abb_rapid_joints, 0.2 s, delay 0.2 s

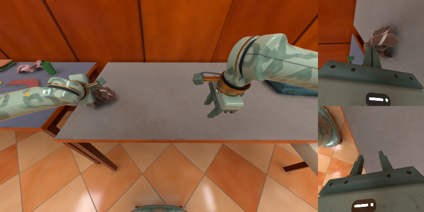R joints 109 50 -81 128 126 -116 26, 469 -186 924, 21 1 -98, 98 0 21, 45. L joints 96 63 -88 123 53 -89 20, 617 314 903, 81 20 -55, -54 -14 -83, 2. Torso joints 190. Base. Head 0 48. Camera 215 0 1220, 67 0 -74, 0 -100 0
T_ROB_R: MoveAbsJ [109.3,49.8,-81.4,127.5,125.7,-116.1,25.9], vmax, fine, tool0;
T_ROB_R: g_MoveTo 44.6;
T_ROB_L: MoveAbsJ [95.7,63.4,-87.9,123.4,52.7,-88.9,20.0], vmax, fine, tool0;
T_ROB_L: g_MoveTo 2.5;
Set_torso [189.5];
Set_base [0.0,0.0,0.0];
Set_head [0.0,47.9];

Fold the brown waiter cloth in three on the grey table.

T_ROB_L: MoveAbsJ [102.9,61.3,-83.7,123.3,64.7,-94.9,16.9], vmax, fine, tool0;
T_ROB_L: g_MoveTo 0.2;
Set_base [0.2,0.2,0.0];
